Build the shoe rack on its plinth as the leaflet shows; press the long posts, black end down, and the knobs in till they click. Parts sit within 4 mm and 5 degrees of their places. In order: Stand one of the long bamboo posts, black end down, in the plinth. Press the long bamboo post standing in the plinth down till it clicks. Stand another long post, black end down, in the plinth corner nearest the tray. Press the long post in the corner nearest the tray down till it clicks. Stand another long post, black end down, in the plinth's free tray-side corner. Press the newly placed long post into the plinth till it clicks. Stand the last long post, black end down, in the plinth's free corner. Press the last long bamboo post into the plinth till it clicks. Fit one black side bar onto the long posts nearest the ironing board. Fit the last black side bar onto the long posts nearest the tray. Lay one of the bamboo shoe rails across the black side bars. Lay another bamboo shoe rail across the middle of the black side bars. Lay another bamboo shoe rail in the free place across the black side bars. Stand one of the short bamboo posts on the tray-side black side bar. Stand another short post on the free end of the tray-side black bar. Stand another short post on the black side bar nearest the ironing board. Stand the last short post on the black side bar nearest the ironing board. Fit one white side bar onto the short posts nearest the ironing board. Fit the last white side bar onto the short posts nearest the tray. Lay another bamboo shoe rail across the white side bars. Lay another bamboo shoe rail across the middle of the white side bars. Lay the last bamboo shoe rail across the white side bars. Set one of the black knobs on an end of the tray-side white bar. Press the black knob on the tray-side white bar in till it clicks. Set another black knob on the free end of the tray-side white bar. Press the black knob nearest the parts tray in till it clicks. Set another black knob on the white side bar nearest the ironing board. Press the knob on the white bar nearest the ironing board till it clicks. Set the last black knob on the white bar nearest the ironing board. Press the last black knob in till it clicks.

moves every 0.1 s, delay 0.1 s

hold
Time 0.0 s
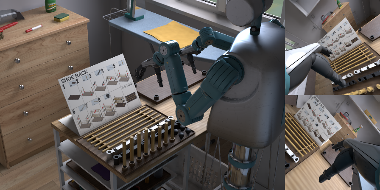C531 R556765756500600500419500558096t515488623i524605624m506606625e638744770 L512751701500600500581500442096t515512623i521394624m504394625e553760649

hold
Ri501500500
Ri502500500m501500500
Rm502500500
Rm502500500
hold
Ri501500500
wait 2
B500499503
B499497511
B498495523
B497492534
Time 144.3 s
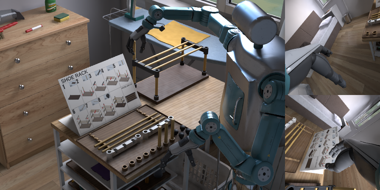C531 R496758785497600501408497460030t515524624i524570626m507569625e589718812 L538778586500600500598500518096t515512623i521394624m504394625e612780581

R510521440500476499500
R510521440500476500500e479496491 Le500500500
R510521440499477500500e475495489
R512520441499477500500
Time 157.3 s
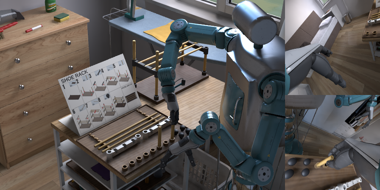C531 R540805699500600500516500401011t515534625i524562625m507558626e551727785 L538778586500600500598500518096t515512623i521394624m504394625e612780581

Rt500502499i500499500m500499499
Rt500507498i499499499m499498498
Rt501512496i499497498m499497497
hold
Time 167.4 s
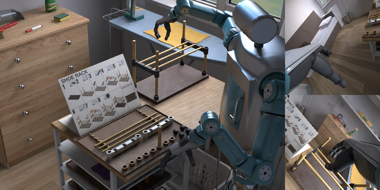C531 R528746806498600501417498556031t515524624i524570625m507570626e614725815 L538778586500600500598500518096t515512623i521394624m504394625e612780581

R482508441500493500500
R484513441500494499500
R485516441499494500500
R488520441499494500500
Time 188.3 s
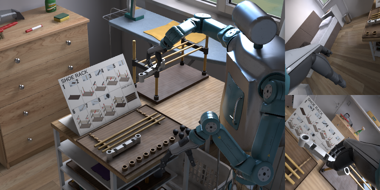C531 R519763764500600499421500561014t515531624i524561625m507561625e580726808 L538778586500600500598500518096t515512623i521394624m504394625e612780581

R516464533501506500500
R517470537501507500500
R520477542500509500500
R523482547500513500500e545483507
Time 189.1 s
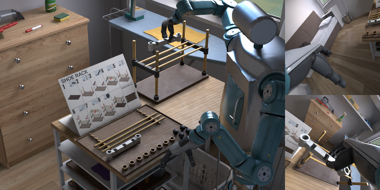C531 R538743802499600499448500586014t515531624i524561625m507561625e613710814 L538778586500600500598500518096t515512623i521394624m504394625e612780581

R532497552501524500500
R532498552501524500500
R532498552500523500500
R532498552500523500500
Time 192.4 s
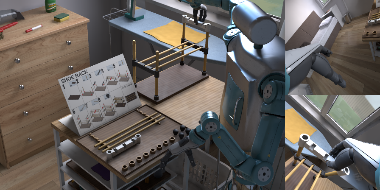C531 R584752874498600502573500568014t515531624i524561625m507561625e626705812 L538778586500600500598500518096t515512623i521394624m504394625e612780581

R500505500
R500505500
R500504500
hold
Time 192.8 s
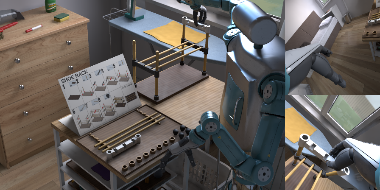C531 R584754874498600502573500568014t515531624i524561625m507561625e626706812 L538778586500600500598500518096t515512623i521394624m504394625e612780581

hold
R500500500t502516495i499492497m499494497
R500499500t500505499i500498499m500498499
Rt500499500i500501500m500501500
R500499500t500499500i500501500m500501500
Rt500498500i500502500m500502500
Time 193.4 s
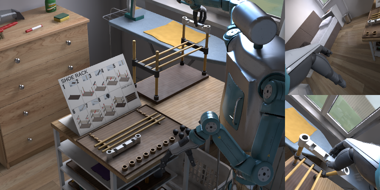C531 R584754874498600502573500568017t515530624i524562626m507563625e626706812 L538778586500600500598500518096t515512623i521394624m504394625e612781581

Rt500498500i500502500m500502500
Rt500497500i500503500m500503500
Rt500498500i500504500
R500494500m500502500
R499487499500499500500m500502500
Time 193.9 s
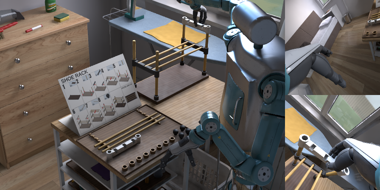C531 R584754874498600502573500568024t515527624i524566625m507566625e626706812 L538778586500600500598500518096t515512623i521394624m504394625e612780581

R494481496500496500500t500499500
R489479493500492500500
R483482488500489500500
R478488484500487500500
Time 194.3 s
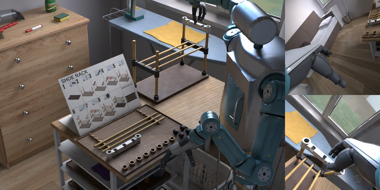C531 R582746873498600502569500572026t515526624i524568625m507568625e626704812 L538778586500600500598500518096t515512623i521394624m504394625e612780581

R471498478500485500500
R466506472499484500500
R461513467499483500500
R458517463500483500500
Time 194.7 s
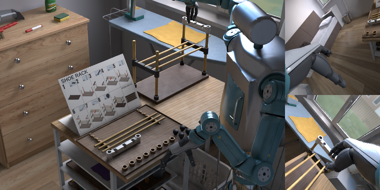C531 R570745863498600502552500586026t515526624i524568626m507568625e625704812 L538778586500600500598500518096t515512623i521394624m504394625e612780581

R456520460500484500500
R456521459499484500500
R456521459499484500500
R457520460500484500500
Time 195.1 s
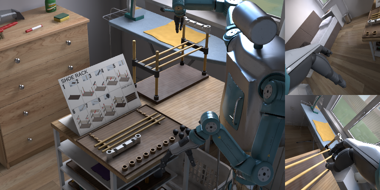C531 R551753846498600501529500596026t515526624i524568626m507568625e618707814 L538778586500600500598500518096t515512623i521394624m504394625e612780581

R457521459500484500500
R456521459499485500500
R456521458499485500500
R457521458500484500500
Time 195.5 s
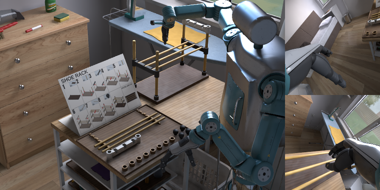C531 R532762829498600500505500600026t515526624i524568626m507568625e604712814 L538778586500600500598500518096t515512623i521394624m504394625e612780581

R459521457500484500500
R461520456500485500500
R465520453500486500500
R470520450500486500500e468517486
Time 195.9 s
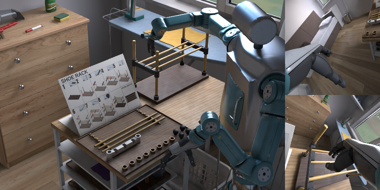C531 R514771810499600500482500598026t515526624i524568626m507568625e587722811 L538778586500600500598500518096t515512623i521394624m504394625e612780581

R474521447500486501500e469515484
R476522446500486501500
R479524445500487500500
R481524445500488500500
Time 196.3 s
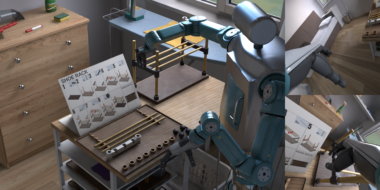C531 R501780787499600500462500592026t515526624i524568626m507568625e573730804 L538778586500600500598500518096t515512623i521394624m504394625e612781581

R483524444500489500500
R485524443499490500500
R486523442499490500500
R486522442500491500500e475515464
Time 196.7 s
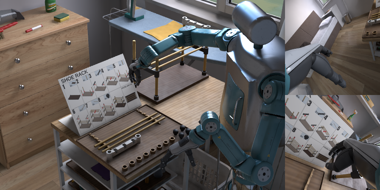C531 R494791762499600500447500584026t515526624i524568626m507568625e560739792 L538778586500600500598500518096t515512623i521394624m504394625e612781581

R487521442500492500500e475513460
R489519441500493501500e478514458
R491517440500494500500e481514455
R493515439500495500500e483512451
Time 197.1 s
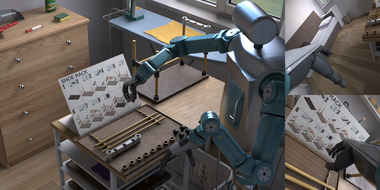C531 R488800737500600500436500577026t515526624i524568626m507568625e550745775 L538778586500600500598500518096t515512623i521394624m504394625e612780581

R495514438500496501500e486510449
R497514438500497501500e490509446
R499513440e494507445
R500513443500499500500e498505444
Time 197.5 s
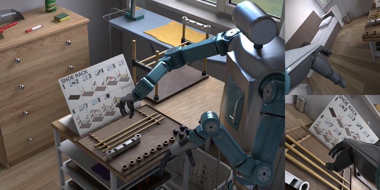C531 R485807710500600500432500573026t515526624i524568625m507568625e543750752 L538778586500600500598500518096t515512623i521394624m504394625e612780581

R500515451500499500500e502504449
R500517460
R501517473
R501515484
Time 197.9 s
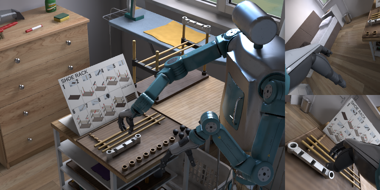C531 R485813688500600500431500573026t515526624i524568625m507568625e544752729 L538778586500600500598500518096t515512623i521394624m504394625e612780581

R500510493
R500505498
R500502500
R500501500500499500500
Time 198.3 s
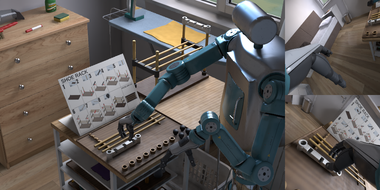C531 R485818684500600500431500572026t515526624i524568625m507568625e546753723 L538778586500600500598500518096t515512623i521394624m504394625e612780581

hold
hold
R500503501
R500507501
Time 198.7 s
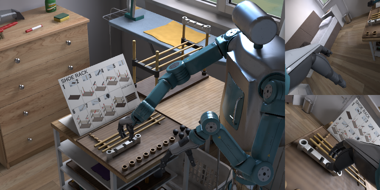C531 R485818684500600500430500572026t515526624i524568625m507568625e546753723 L538778586500600500598500518096t515512623i521394624m504394625e612780581

R500512500
R500515500
R501515500
R500513500t501502500i500497500m500498500
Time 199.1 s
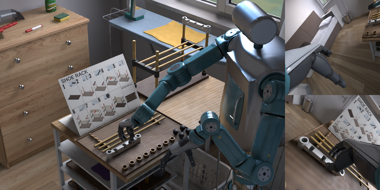C531 R485823684500600500430500572026t515526624i524568625m507568625e547755721 L538778586500600500598500518096t515512623i521394624m504394625e612780581

R500509500t501504500i500495500m500496500
R500505500t500504500i500494500m500496500
Rt500504500i500494500m500496500
Rt500503500i500496500m500496500
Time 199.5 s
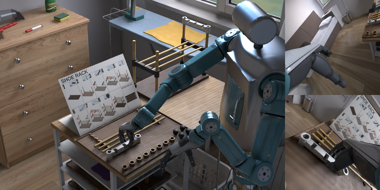C531 R485827684500600500430500572019t515529624i524563626m507564625e548756719 L538778586500600500598500518096t515512623i521394624m504394625e612780581

Rt500498500i499500499m500496500
Rt500501500i499498499m499500500
Rt501510497i499493498m500497498
Rt502519494i499490497m500494497
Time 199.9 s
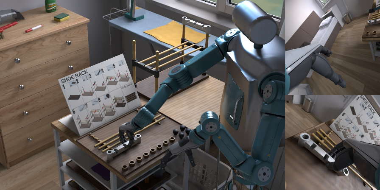C531 R485827684500600500430500572018t515529624i524561625m506562625e548756719 L538778586500600500598500518096t515512623i521394624m504394625e612780581

Rt502524492i498487496m500490496
hold
R500499500
R500493500
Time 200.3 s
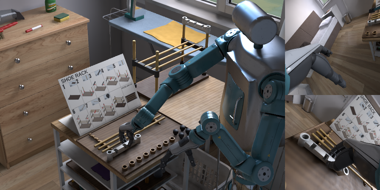C531 R485827684500600500430500572014t515531624i524560626m507561625e548756719 L538778586500600500598500518096t515512623i521394624m504394625e612780581

R500484502500499500500
R501475509500497500500
R502468519500494500500e488491544
R504464532500489500500e488487560
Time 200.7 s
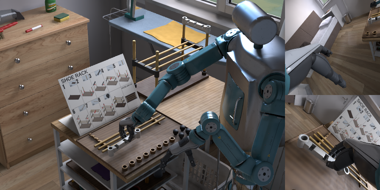C531 R486819687500600500428500570014t515531624i524560626m507561625e546755726 L538778586500600500598500518096t515512623i521394624m504394625e612780581

R506463542500485500500e493485570
R507463549500483499500e500483573
R508464552500482499500e507480572
R508465553500481499500e515477570
